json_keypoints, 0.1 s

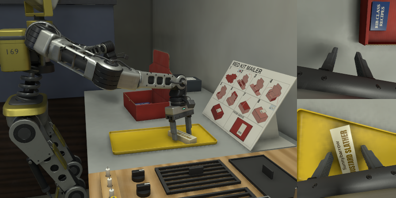R 536 -383 22, 6 -16 -98, -93 -36 0, 68. L 401 176 114, 23 -4 -97, -21 -98 0, 42. Base. Camera 106 -1294 465, 29 91 -28, 95 -31 -1
{"right": {"points": [529.0, -363.1, 140.2, 577.6, -366.7, 22.0, 495.4, -398.6, 22.1]}, "left": {"points": [373.9, 181.1, 230.4, 394.5, 145.6, 113.5, 407.4, 206.1, 113.8]}, "base": [0.0, 0.0, 0.000]}

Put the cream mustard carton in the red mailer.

{"right": {"points": [528.0, -363.0, 140.3, 562.1, -372.8, 22.4, 510.6, -392.8, 22.1]}, "left": {"points": [374.2, 180.9, 230.6, 394.7, 145.4, 113.6, 407.6, 206.0, 113.9]}}
